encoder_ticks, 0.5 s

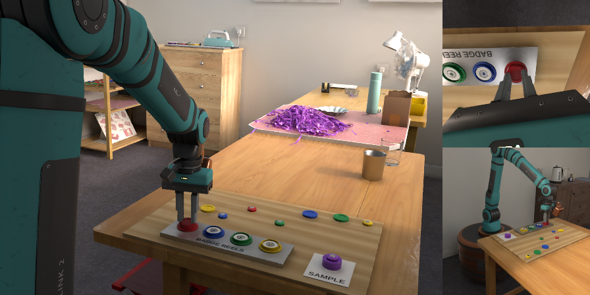R joints 1 7 115 0 58 -1, 668 -12 49, 0 0 -100, 0 100 0, 22. Camera -244 -292 508, 94 21 -29, 22 -97 3
2061,2126,3356,2048,2707,2036,22

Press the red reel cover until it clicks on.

2061,2120,3348,2048,2722,2035,22
